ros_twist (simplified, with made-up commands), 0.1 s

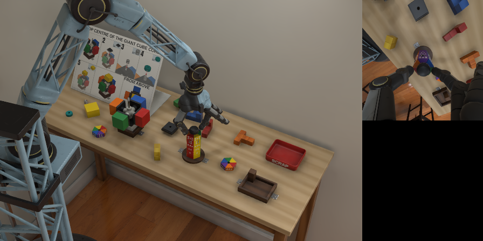R 433 -453 151, 0 0 -100, 69 -72 0, 44, tips 0 -34 176, 30 125 157, 0 33 178, -30 122 160. Camera -988 -895 1475, 71 25 -66, 33 -94 0

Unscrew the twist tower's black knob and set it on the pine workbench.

twist: {linear: {x: 0.000, y: 0.000, z: 0.000}, angular: {x: 0.00, y: 0.00, z: -1.87}}
gripper: {position: 0.044}
thumb: {thumb_x: 0.000, thumb_y: 0.000, thumb_z: 0.000}
index: {index_x: 0.000, index_y: 0.000, index_z: 0.000}
middle: {middle_x: 0.000, middle_y: 0.000, middle_z: 0.000}
ring: {ring_x: 0.000, ring_y: 0.000, ring_z: 0.000}
